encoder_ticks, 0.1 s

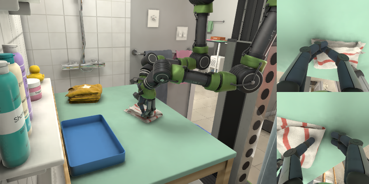R joints 2 -12 111 30 -69 136, 439 -174 818, 0 6 -100, -78 -63 -4, 42, tips 0 -30 145, 12 29 146, -12 29 147. L joints -22 8 93 33 -72 128, 508 -22 835, 2 -5 -100, 31 -95 5, 0, tips 0 1 145, 12 4 145, -12 -6 147. Torso joints 655. Base. Camera 890 697 1238, -41 -85 -34, -91 42 3
2070,1910,3314,2390,1266,3600,42,0,-30,145,12,29,146,-12,29,147,1794,2136,3103,2423,1228,3506,0,0,1,145,12,4,145,-12,-6,147,655,0,0,2048

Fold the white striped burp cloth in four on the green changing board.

2070,1910,3313,2391,1267,3600,42,0,-29,146,12,30,147,-12,29,147,1801,2134,3103,2425,1226,3499,0,0,-28,124,12,24,131,-12,20,132,655,0,0,2048
